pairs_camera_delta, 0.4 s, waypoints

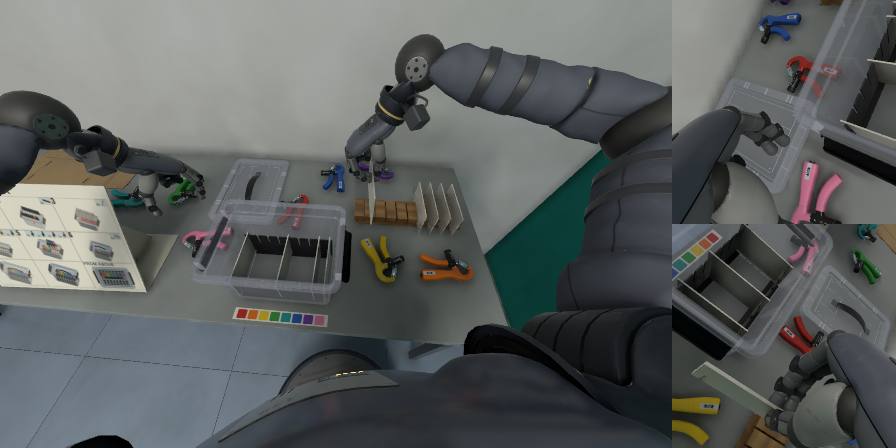R 77 -106 510, 26 59 77, -97 11 23, 0, tips 15 35 125, 21 48 121, 6 48 120, -10 40 66, -21 39 59. L -351 -50 502, -12 70 71, -61 51 -61, 75, tips 15 -2 124, 24 -92 125, 6 -92 125, -10 -40 66, -21 -39 59. Base. Camera 620, 0 -59 -81

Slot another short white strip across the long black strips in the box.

R: position x=-116 y=+45 z=-75 rotation rx=+0.2 ry=-0.3 rz=+1.2 thumb thumb_x=+2 thumb_y=+15 thumb_z=-4 index index_x=-1 index_y=-5 index_z=-3 middle middle_x=+0 middle_y=-4 middle_z=-2 ring ring_x=+0 ring_y=+0 ring_z=+0 little little_x=+0 little_y=+0 little_z=+0 | L: position x=+0 y=+0 z=+0 grip=-1 thumb thumb_x=+0 thumb_y=-1 thumb_z=+1 index index_x=+0 index_y=+0 index_z=+1 middle middle_x=+0 middle_y=+0 middle_z=+0 ring ring_x=+0 ring_y=+0 ring_z=+0 little little_x=+0 little_y=+0 little_z=+0 | base forward=+0 left=+0 turn_left=+0.0
